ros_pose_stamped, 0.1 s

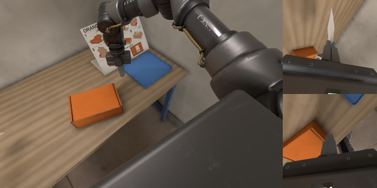R 583 -216 163, -17 3 -98, -51 -86 6, 0. L 530 379 188, 73 -27 -63, 69 24 69, 0. Base. Camera 111 -38 688, 49 -30 -82, -53 -85 0
right_pose: {position: {x: 0.5831, y: -0.2157, z: 0.1635}, orientation: {x: 0.960, y: -0.267, z: -0.088, w: 0.008}}
right_gripper: {position: 0.0000}
left_pose: {position: {x: 0.5297, y: 0.3790, z: 0.1875}, orientation: {x: 0.598, y: 0.677, z: 0.155, w: 0.399}}
left_gripper: {position: 0.0001}
base: {forward: 0.0000, left: 0.0000, turn_left: 0.000}

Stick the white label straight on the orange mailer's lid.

right_pose: {position: {x: 0.5832, y: -0.2157, z: 0.1634}, orientation: {x: 0.960, y: -0.267, z: -0.088, w: 0.008}}
left_pose: {position: {x: 0.5323, y: 0.3206, z: 0.1874}, orientation: {x: 0.622, y: 0.655, z: 0.139, w: 0.405}}
left_gripper: {position: 0.0000}
base: {forward: 0.0001, left: 0.0000, turn_left: 0.000}
